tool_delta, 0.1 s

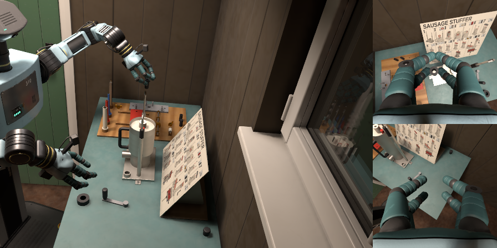R -200 723 737, 58 71 40, 57 0 -82, 28, tips 19 -22 131, 19 22 131, -19 22 131, -19 -23 131. L -67 694 1302, 70 70 -14, -19 0 -98, 0, tips 19 7 130, 19 -6 130, -19 -16 131, -19 13 131. Base. Camera 1870, 7 57 82, 99 -13 0

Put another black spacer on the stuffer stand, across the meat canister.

R500500500500500500501i500500500m500501500r500500500 L493504503498499502500t500499499i500503499m500506498r500494498 B500500500
